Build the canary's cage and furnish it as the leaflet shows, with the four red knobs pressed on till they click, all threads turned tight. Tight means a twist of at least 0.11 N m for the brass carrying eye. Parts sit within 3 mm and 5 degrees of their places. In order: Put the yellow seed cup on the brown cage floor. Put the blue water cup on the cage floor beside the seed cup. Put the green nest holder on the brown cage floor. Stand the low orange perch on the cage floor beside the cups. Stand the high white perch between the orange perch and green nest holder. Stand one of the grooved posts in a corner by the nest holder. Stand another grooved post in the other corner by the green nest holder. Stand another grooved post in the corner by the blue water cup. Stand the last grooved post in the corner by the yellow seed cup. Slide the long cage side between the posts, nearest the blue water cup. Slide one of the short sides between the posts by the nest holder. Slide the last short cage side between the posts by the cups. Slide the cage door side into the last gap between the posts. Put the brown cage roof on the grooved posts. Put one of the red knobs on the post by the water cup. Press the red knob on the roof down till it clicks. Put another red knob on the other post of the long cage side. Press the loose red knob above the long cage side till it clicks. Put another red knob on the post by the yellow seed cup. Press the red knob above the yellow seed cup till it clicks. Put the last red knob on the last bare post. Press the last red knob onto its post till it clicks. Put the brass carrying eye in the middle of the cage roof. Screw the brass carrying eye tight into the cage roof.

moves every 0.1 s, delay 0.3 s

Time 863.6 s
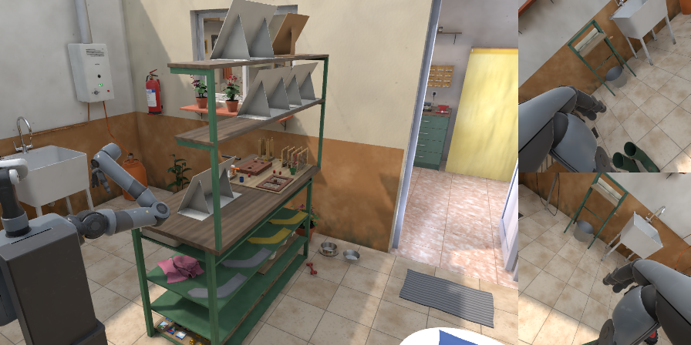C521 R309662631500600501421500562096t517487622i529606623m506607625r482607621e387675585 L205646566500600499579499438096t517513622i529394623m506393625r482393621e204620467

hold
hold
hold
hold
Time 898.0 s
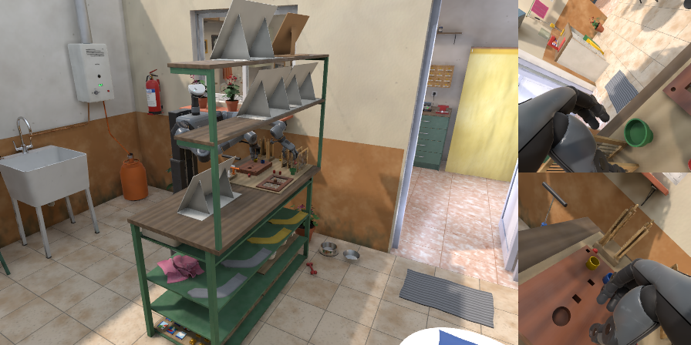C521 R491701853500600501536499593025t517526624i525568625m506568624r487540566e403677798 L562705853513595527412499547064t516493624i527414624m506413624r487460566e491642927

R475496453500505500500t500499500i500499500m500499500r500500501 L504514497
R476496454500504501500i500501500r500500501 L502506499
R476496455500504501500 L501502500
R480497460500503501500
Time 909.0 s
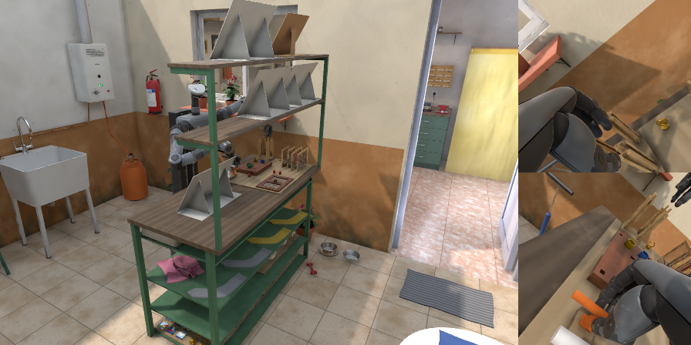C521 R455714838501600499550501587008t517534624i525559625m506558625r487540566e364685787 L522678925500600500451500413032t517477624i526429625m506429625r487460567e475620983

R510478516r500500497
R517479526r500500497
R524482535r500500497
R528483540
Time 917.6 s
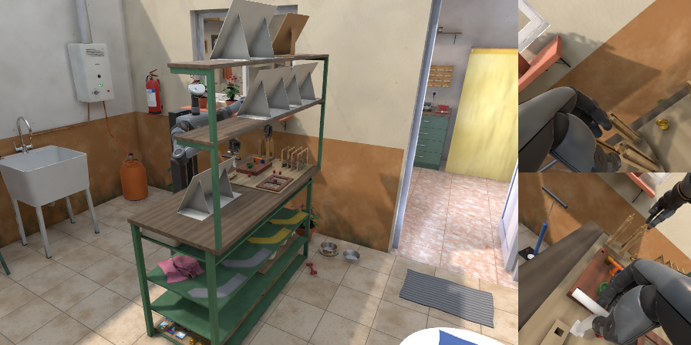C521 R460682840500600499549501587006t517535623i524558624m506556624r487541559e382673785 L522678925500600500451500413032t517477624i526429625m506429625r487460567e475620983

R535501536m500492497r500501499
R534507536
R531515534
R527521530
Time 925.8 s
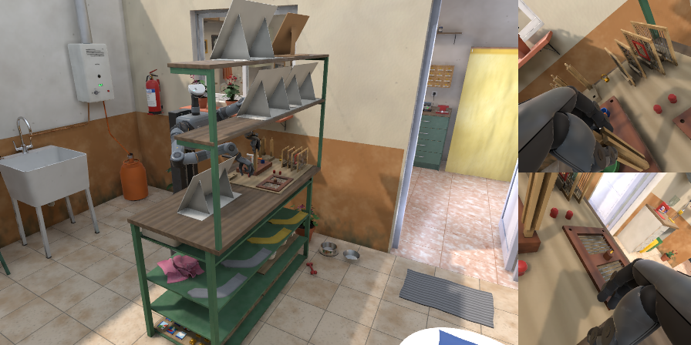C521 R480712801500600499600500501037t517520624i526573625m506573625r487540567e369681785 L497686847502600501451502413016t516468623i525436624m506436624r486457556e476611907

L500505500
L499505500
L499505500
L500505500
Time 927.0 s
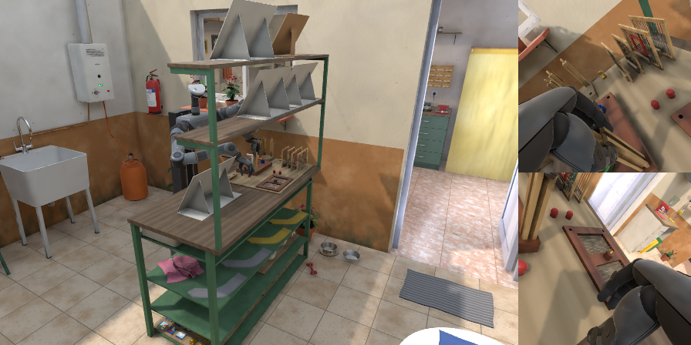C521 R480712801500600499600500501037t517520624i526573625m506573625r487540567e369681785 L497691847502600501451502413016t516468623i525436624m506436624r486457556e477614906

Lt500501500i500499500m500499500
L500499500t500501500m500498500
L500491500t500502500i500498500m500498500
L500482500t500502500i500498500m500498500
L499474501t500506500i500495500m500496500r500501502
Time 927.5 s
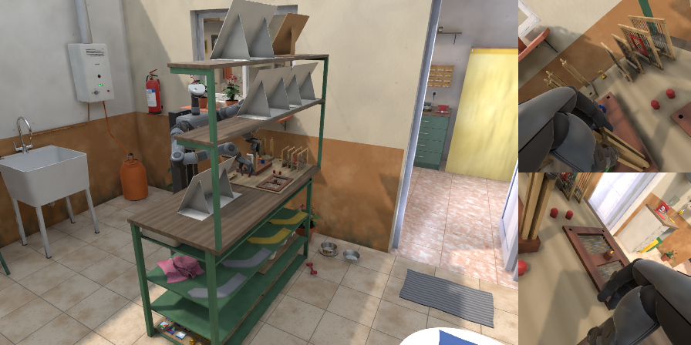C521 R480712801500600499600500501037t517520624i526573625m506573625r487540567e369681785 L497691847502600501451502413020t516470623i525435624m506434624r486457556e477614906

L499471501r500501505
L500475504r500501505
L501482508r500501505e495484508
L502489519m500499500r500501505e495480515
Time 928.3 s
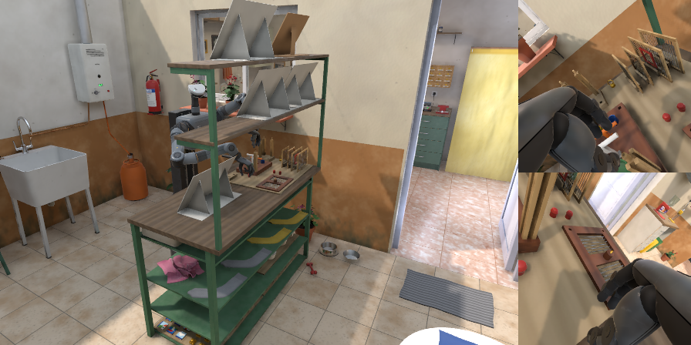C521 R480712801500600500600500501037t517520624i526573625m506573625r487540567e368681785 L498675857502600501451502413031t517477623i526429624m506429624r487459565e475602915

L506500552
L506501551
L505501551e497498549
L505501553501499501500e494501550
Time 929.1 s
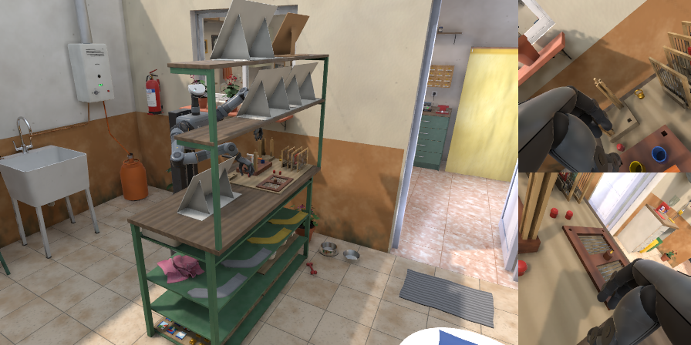C521 R480712801500600500600500501037t517520624i526573625m506573625r487540567e368681785 L503675900501600501452501413032t517477623i526429624m506429624r487460566e475599959

L505502548
L505502542
L504502534
L503503524
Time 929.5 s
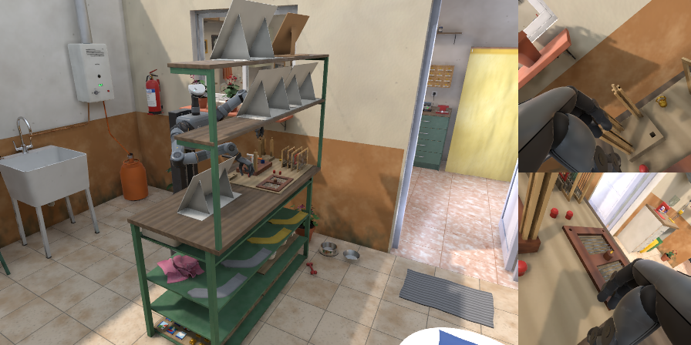C521 R480712801500600499600500501037t517520624i526573625m506573625r487540567e368681785 L505676922500600499451500413032t517477623i526429624m506429624r487460566e468608982

L502503515
L501501507
L500500502501500501500
hold
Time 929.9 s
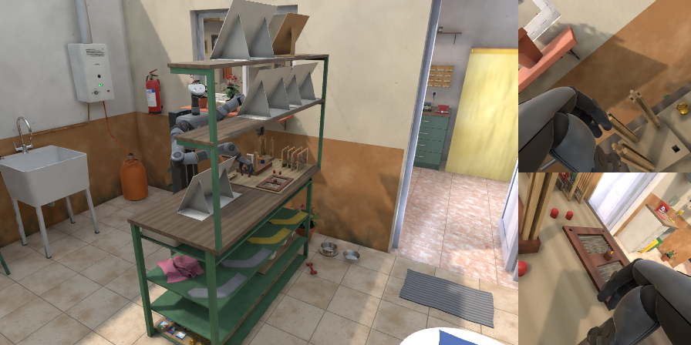C521 R480712802500600499600500501037t517520624i526573625m506573625r487540567e369681785 L507677934500600500451500413032t517477623i526429624m506429624r487460566e463616993

hold
L500507499
L500514499
L500518500
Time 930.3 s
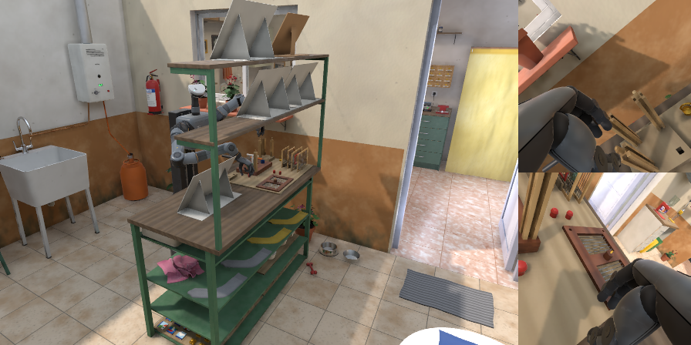C521 R480712801500600499600500501037t517520624i526573625m506573625r487540567e368681785 L507678934500600501451500413032t517477623i526429624m506429624r487460566e463616993

L500520500499500500500
L499520500
L499519500t500499500i500502500m500502500
L500517500t500493500i499507500m500508500
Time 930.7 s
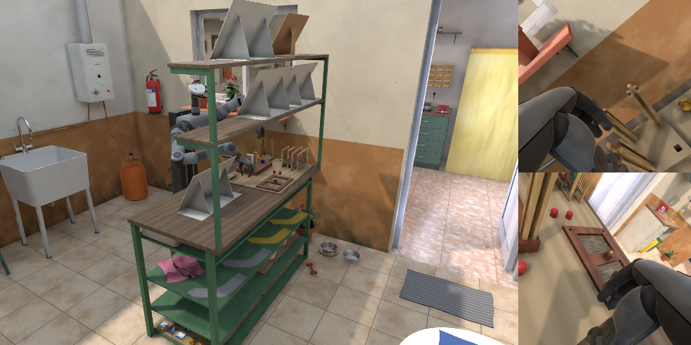C521 R480712801500600499600500501037t517520624i526573625m506573625r487540567e368681785 L507686934499600500451500413032t517477623i526429624m506429624r487460566e464616992

L500513500t500489500i499511500m500511500
L500507500m500510500
Lt500498500i500501500m500500499
Lt501491497i500502498m500502498r500500497
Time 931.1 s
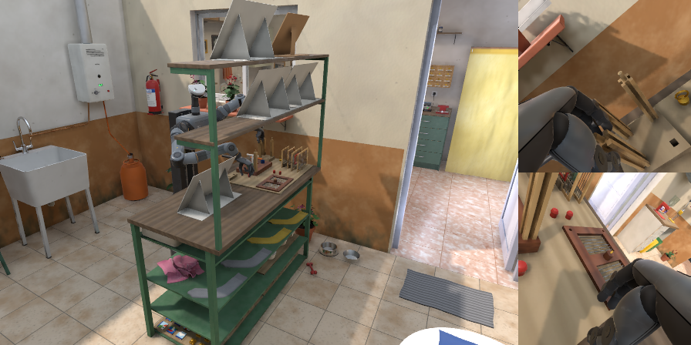C521 R480712801500600499600500501037t517520624i526573625m506573625r487540567e369681785 L506693934500600500451500413018t517471623i525436625m506437625r487460566e466616990

Lt502483494i500506497m500505496
Lm500507497r500500497
L500499500t502484495i499510497m500509497r500500497
L500491500r500500497
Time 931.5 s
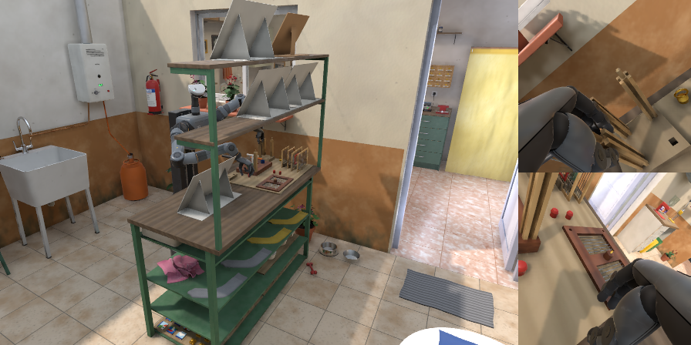C521 R480712801500600499600500501037t517520624i526573625m506573625r487540567e369681785 L506693934500600500451500413017t517469623i525436624m506436624r487459564e466616990

L500483500r500500497
L499479499r500500497
L497478497
L493482490r500499497
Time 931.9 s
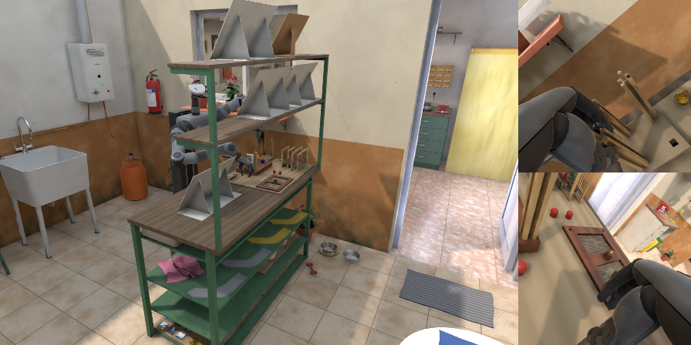C521 R480712801500600499600500501037t517520624i526573625m506573625r487540567e369681785 L506688934500600500451500413016t517469623i525436624m506437624r487459560e465616991

L488487481
L482490470
L478492463r500499499
L474493459
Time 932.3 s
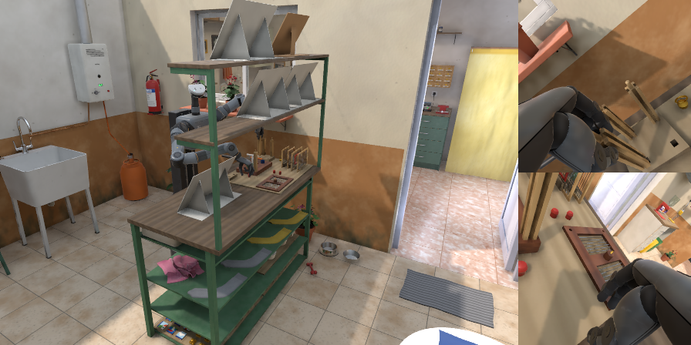C521 R480712802500600499600500501037t517520624i526573625m506573625r487540567e369681785 L502681928500600500451500413016t517469623i525436624m506437624r487458557e466614989

L472494458
L472496458
L472498458
L472501458e509486451
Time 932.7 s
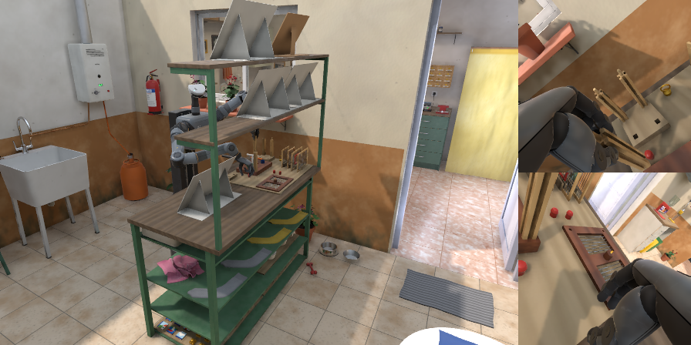C521 R480712801500600499600500501037t517520624i526573625m506573625r487540567e369681785 L491678910500600501451501413016t517469623i525436624m506437624r486458557e473605973

L473503457e506488449
L474503456e504493448
L476504456e502497449
L479505457e499500451
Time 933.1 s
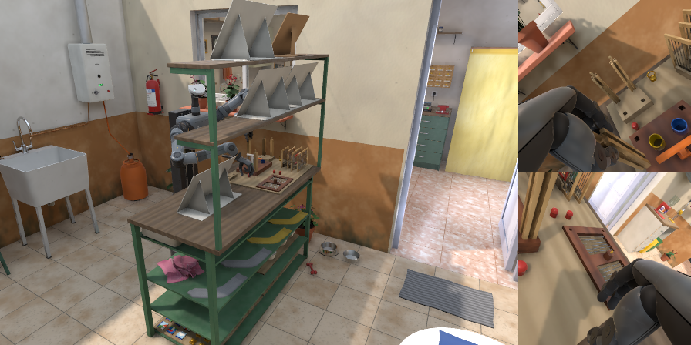C521 R480712801500600499600500501037t517520624i526573625m506573625r487540567e369681785 L480678894500600501451501413016t517469623i525436624m506437624r486458556e477599951

L481505458e497502454
L484505464e495504461
L488504470
L492504479
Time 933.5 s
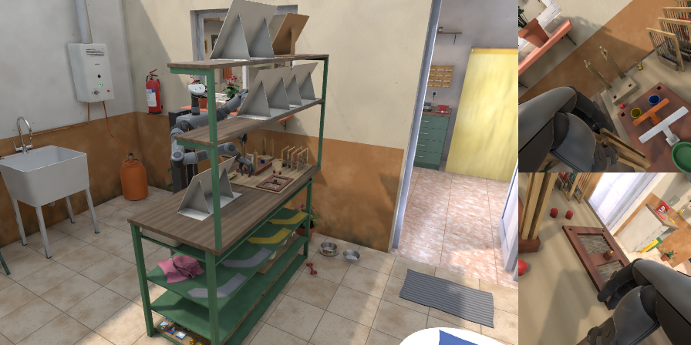C521 R480712801500600499600500501037t517520624i526573625m506573625r487540567e369681785 L470680875500600501452501413016t517469623i525436624m506437624r486458556e477598929

L495504487
L498503494
hold
hold
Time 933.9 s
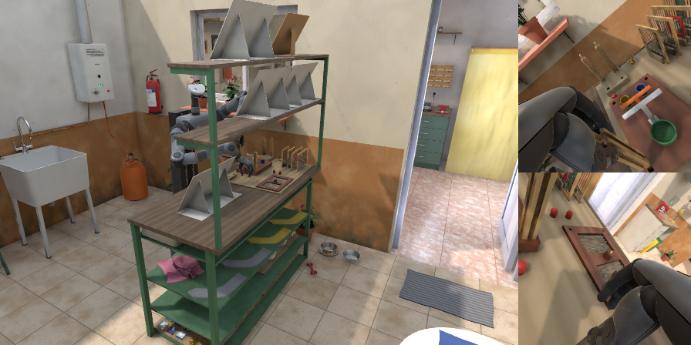C521 R480712801500600499600500501037t517520624i526573625m506573625r487540567e369681785 L466682865500600501452501413016t517469623i525436624m506437624r486458556e475600918

hold
hold
hold
L499502501501502500500
L499503501501503501500
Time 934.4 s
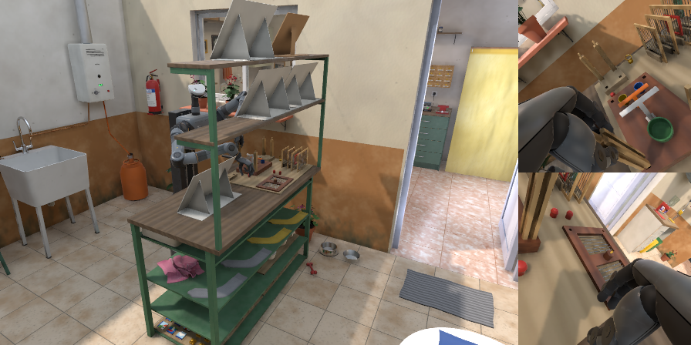C521 R480712801500600499600500501037t517520624i526573625m506573625r487540567e369681785 L466682864500600500451500413016t517469623i525436624m506437624r486458556e475600918

L499504501501503501500
L500505501
L500505500
L500505500
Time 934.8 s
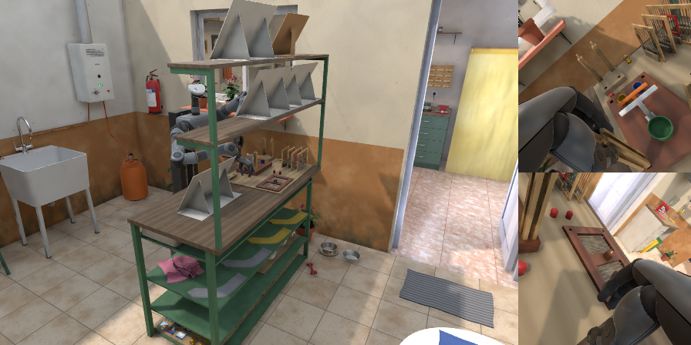C521 R480712801500600499600500501037t517520624i526573625m506573625r487540567e369681785 L466684865499600501448501414016t517469623i525436624m506437624r486458556e475601918

L500505500
L500505500
L500505500
L500505501
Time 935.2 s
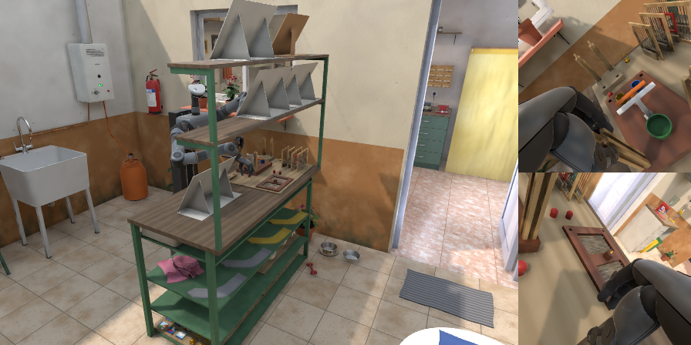C521 R480712801500600499600500501037t517520624i526573625m506573625r487540567e369681785 L466686865499600502448501415016t517469623i525436624m506437624r486458556e475602917

L500505501
L500505500
L499505500
L499505500
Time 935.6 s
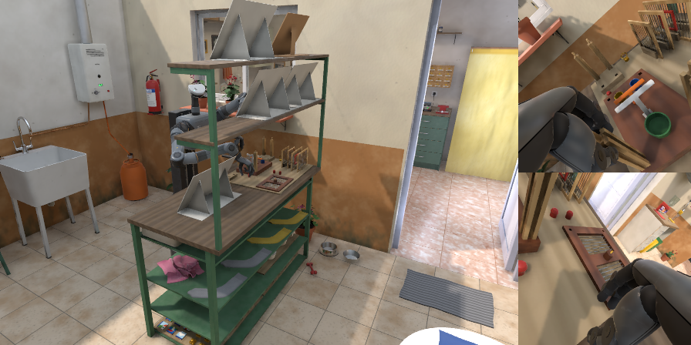C521 R480712801500600499600500501037t517520624i526573625m506573625r487540567e369681785 L466689865499600502448501415016t517469623i525436624m506437624r486458556e476603916

L500505500
L500504500
hold
hold
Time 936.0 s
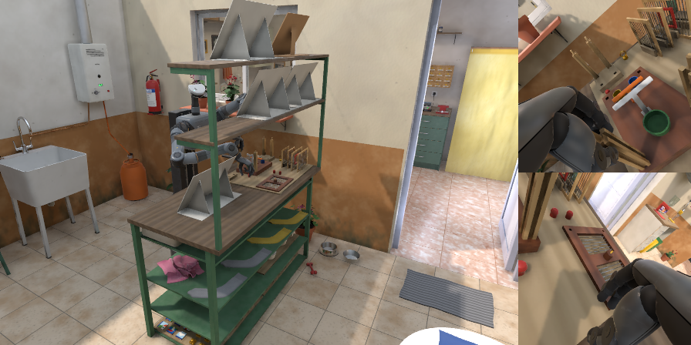C521 R480712801500600499600500501037t517520624i526573625m506573625r487540567e369681785 L466691865499600502448501415016t517469623i525436624m506437624r486458556e476604915

Lt500492498i500505499m500504499
L500500500t499500500i500501500m500501500
Lt500501500i500499500m500499500
L500499500t500501500i500498500m500498500
L500491501t500501500i500497500m500497500
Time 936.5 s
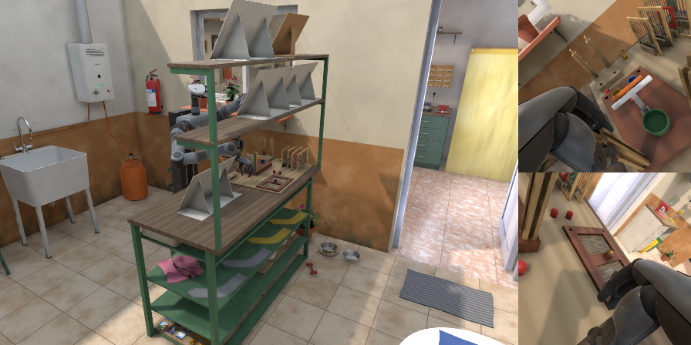C521 R480712801500600499600500501037t517520624i526573625m506573625r487540567e368681785 L466691865499600502448501415017t517470623i525436624m506437624r486458556e476604915

L500482501t500502500i500497500m500497500
L500474500t500505500i500496500m500495500r500501504
L500472501r500501505
L502476503t500504500i500497500m500497500r500501505e494486511
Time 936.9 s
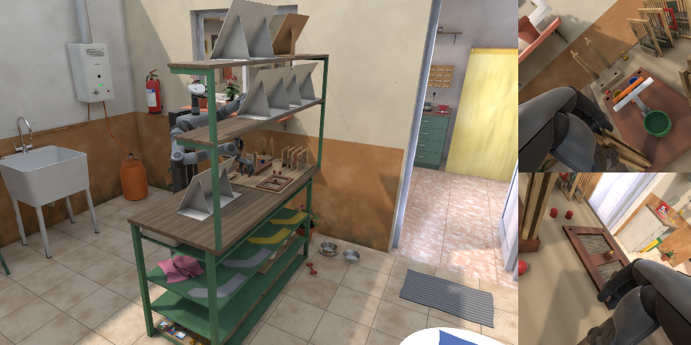C521 R480712801500600499600500501037t517520624i526573625m506573625r487540567e369681785 L466686865499600502448501415023t517472623i525433624m506433624r486458557e476603917

L505482507r500501506e492484512
L513488515m500499500r500501505e494485519
L520492524e499490527
L527495532r500500502
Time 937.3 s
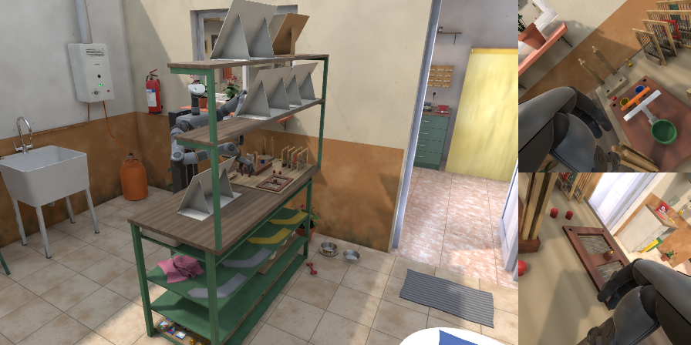C521 R480712801500600499600500501037t517520624i526573625m506573625r487540567e368681785 L467677866499600501448501415031t517477623i526429624m506430624r487459563e473597922

L531498538500499500500
L533499540
L534500540500499499500
L534501540e499506543
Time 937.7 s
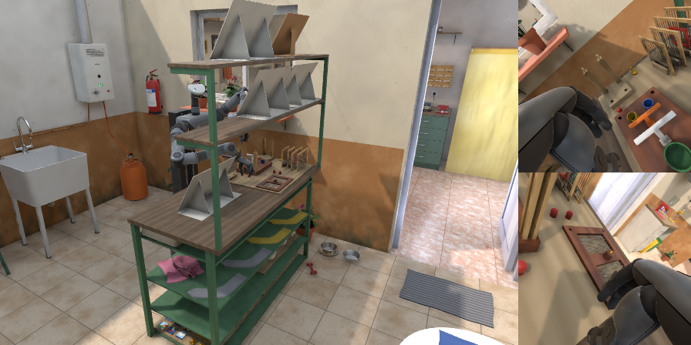C521 R480712801500600499600500501037t517520624i526573625m506573625r487540567e368681785 L480674882499600501449500414032t517477623i526429624m506429624r487460567e475595937

L534501539e496507541
L534501539500499499500e495510539
L534502540e495514538
L534503540e495517537
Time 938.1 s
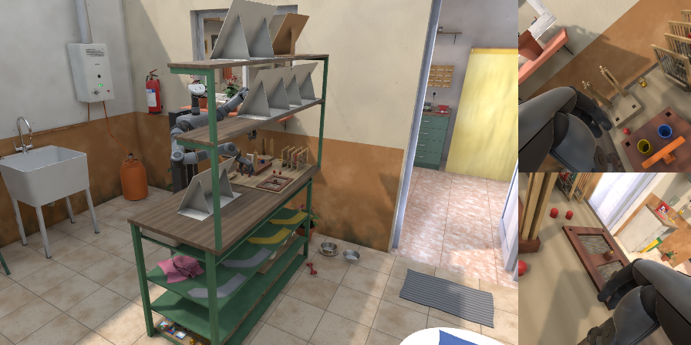C521 R480712801500600499600500501037t517520624i526573625m506573625r487540567e368681785 L493674897499600500449500414032t517477623i526429624m506429624r487460567e475598957

L534503540501499499500
L534502540
L534502540500499499500
L534502539
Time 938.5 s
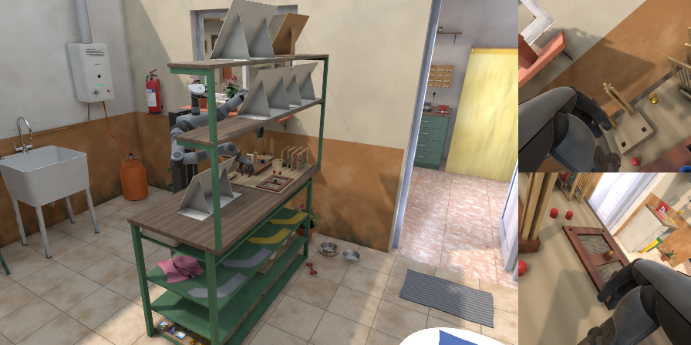C521 R480712801500600499600500501037t517520624i526573625m506573625r487540567e368681785 L508676914499600500450500413032t517477623i526429624m506429624r487460567e473605974

L532501537
L528501531
L523502525
L516502518
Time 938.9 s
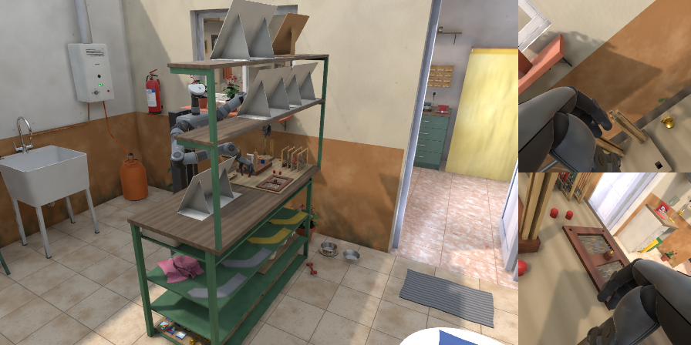C521 R480712801500600499600500501037t517520624i526573625m506573625r487540567e368681785 L523677931499600500451499413032t517477623i526429624m506429624r487460567e468612985

L510502511
L505501506
L501500502
hold
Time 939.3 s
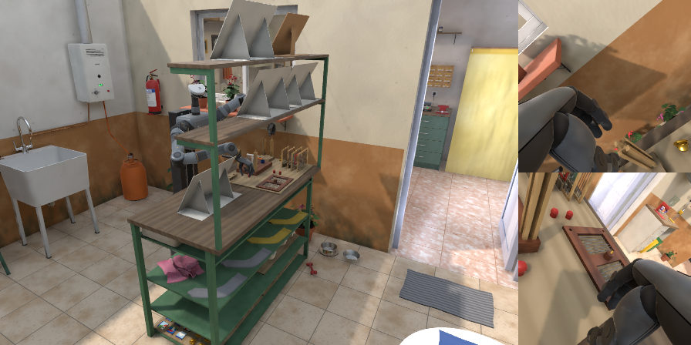C521 R480712801500600499600500501037t517520624i526573625m506573625r487540567e368681785 L531678940500600500451500413032t517477623i526429624m506429624r487460567e467615989

hold
L500507499
L500514498
L500518499
L500519499
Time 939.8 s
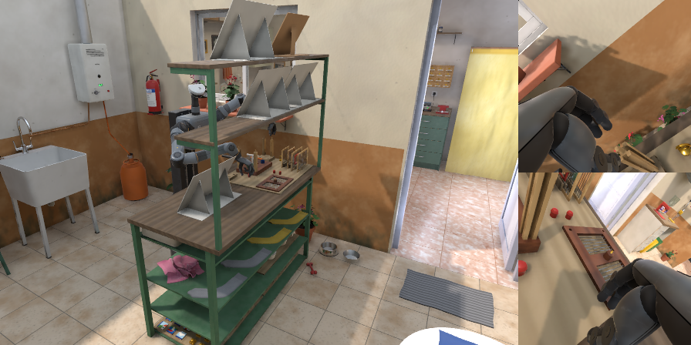C521 R480712801500600499600500501037t517520624i526573625m506573625r487540567e368681785 L531678940500600500451500413032t517477623i526429624m506429624r487460567e467615989

L500520499
L500519500t500498500i500502500m500502500
L499517501t500493500i499507500m500508500
L499513500500500500500t500489500i499511500m500512500
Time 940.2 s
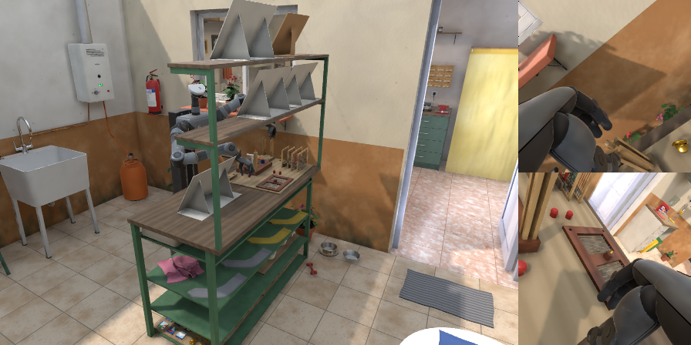C521 R480712801500600499600500501037t517520624i526573625m506573625r487540567e368681785 L531686940500600500451500413032t517477623i526429624m506429624r487460567e469615987

Lt500497500i500503500m500502500
L500501500t501496499i500501499m500501499r500500499
Lt501489496i500503498m500503497r500500497
L500500500t502482495i499508498m500508497
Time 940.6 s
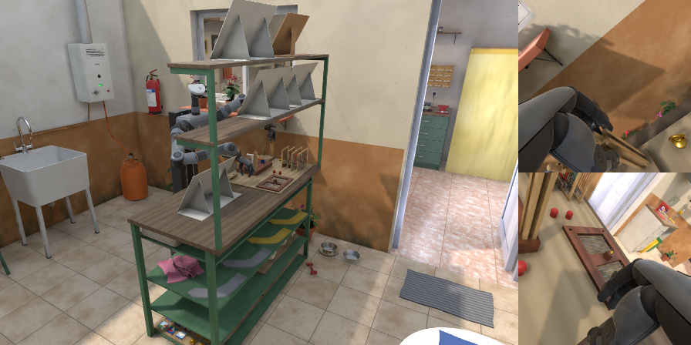C521 R480712801500600499600500501037t517520624i526573625m506573625r487540567e368681785 L531693940500600500451500413018t517471623i525436625m506437625r487460567e470616986

Lm500508497r500500497
L500498500i499509498m500508497r500500497
L500492500m500509497r500500497
L500484500r500500497
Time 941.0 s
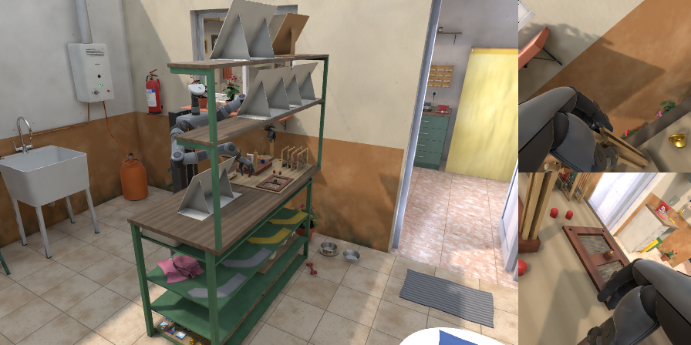C521 R480712801500600499600500501037t517520624i526573625m506573625r487540567e368681785 L531693940500600500451500413017t517469622i525435624m506436624r487460564e470616986

L500479499t501484495r500500497
L499478497
L498481490r500499498
L497486480
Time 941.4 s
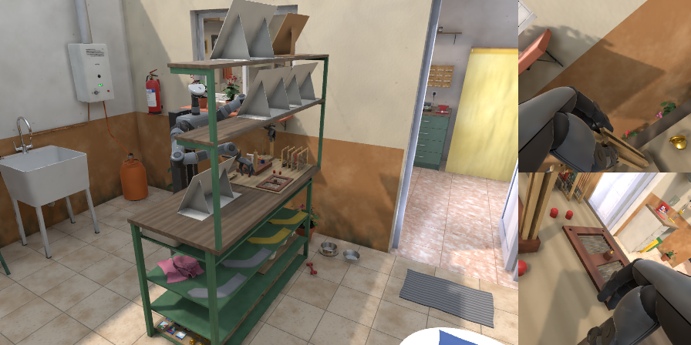C521 R480712801500600499600500501037t517520624i526573625m506573625r487540567e368681785 L531688940500600500451500413016t517469623i525436624m506436624r487460560e469616987

L497492468
L496495459t502484495r500499499
L494497454
L493499452500499500500
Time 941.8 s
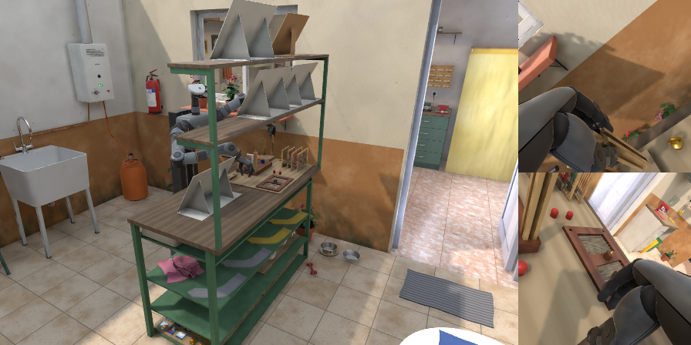C521 R480712802500600499600500501037t517520624i526573625m506573625r487540567e369681785 L530681931500600500451500413016t516469623i525436624m506436624r487459558e472613982

L492502454
L492503457e512494463
L493503463e509495467
L495502470
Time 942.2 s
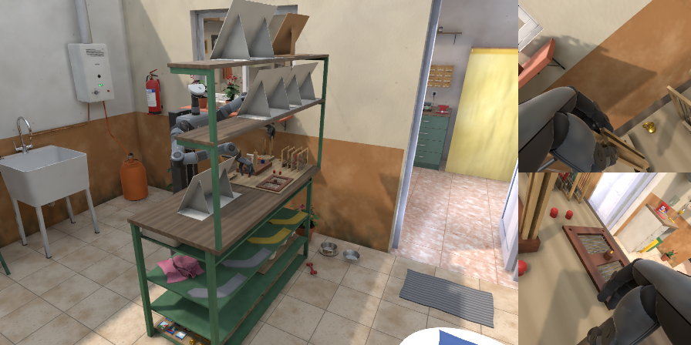C521 R480712801500600499600500501037t517520624i526573625m506573625r487540567e368681785 L527680911500600501452501412016t517469623i525436624m506436624r487458557e479609965

L497503480
L498504488
L499502494
hold
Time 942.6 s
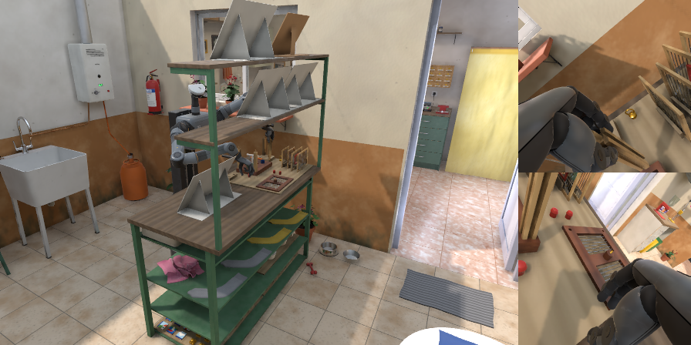C521 R480712801500600499600500501037t517520624i526573625m506573625r487540567e368681785 L525682898500600501452501412016t517469623i525436624m506436624r487458557e483608953

hold
hold
hold
L500500501
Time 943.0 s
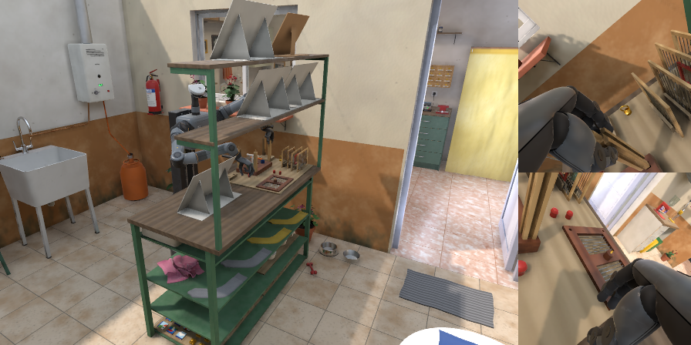C521 R480712801500600499600500501037t517520624i526573625m506573625r487540567e368681785 L524682896500600500452500412016t517469623i525436624m506436624r487458557e483608952

hold
hold
L500499500
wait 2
L500501501500501500500
L499503501500502499500
L499504501500502499500
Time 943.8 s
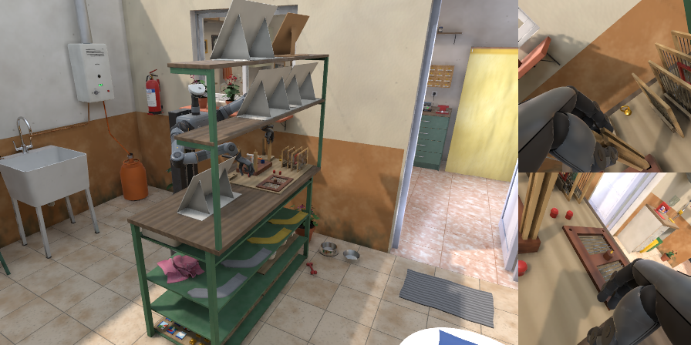C521 R480712801500600499600500501037t517520624i526573625m506573625r487540567e368681785 L525682896500600500452500412016t517469623i525436624m506436624r487458557e483608952

L499504501
L499505500
L500505500
L500505500
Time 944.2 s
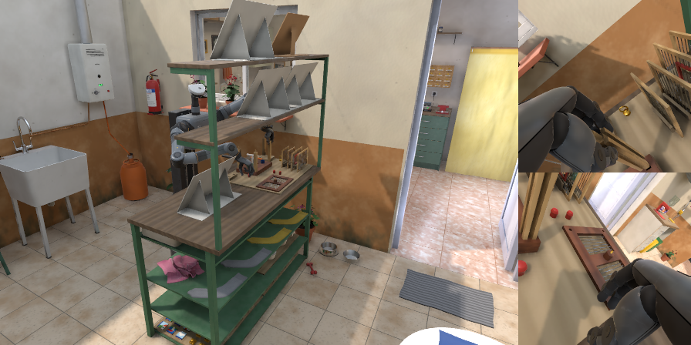C521 R480712801500600499600500501037t517520624i526573625m506573625r487540567e368681785 L524684896501600500450501413016t517469623i525436624m506436624r487458557e483608953

L500505500
L500505500
L500505500
L500505500
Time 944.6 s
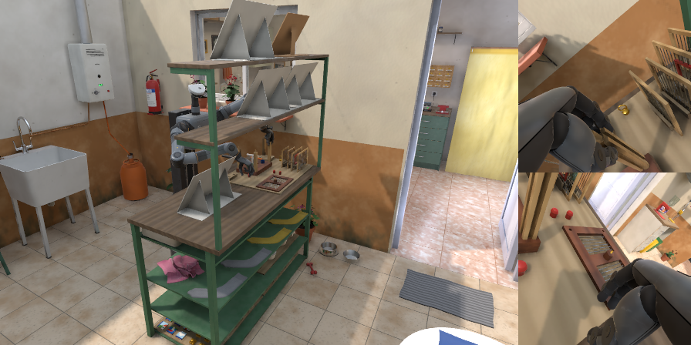C521 R480712801500600499600500501037t517520624i526573625m506573625r487540567e368681785 L524686896501600500450501413016t517469623i525436624m506436624r487458557e483609952

L500505500
L500505501
L500505501
L499505500
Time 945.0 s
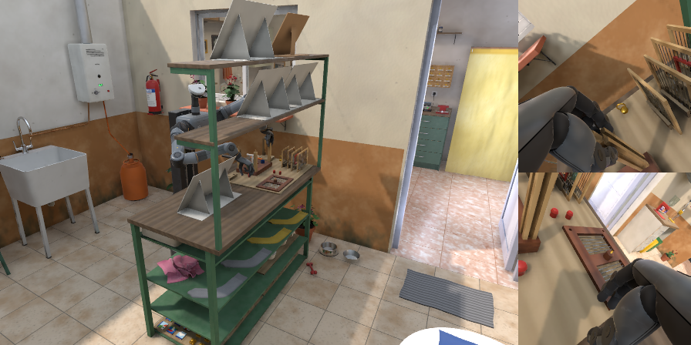C521 R480712801500600499600500501037t517520624i526573625m506573625r487540567e368681785 L524688896501600500450501413016t517469623i525436624m506436624r487458557e484610952

L499505500
L500503500
L500501500
hold
